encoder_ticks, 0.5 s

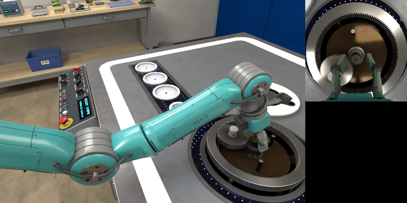R joints 49 52 61 0 -93 0, 846 -635 67, 22 -26 -94, -76 -65 0, 50. Camera 322 -559 538, 73 37 -58, 42 -91 -5
2610,2641,2743,2050,988,2045,50

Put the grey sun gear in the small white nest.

2609,2640,2743,2050,991,2046,10
